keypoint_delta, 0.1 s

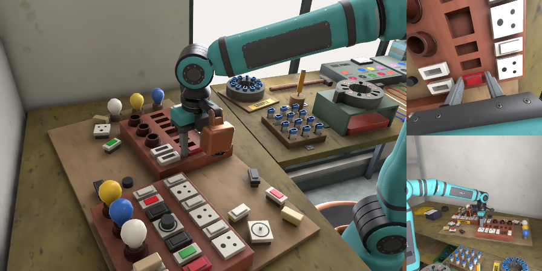R -10 502 686, -1 100 0, 84 0 54, 47. Base. Camera 568, 2 56 83, 100 -3 0

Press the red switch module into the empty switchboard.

R499499501494501493510501503 B500500500
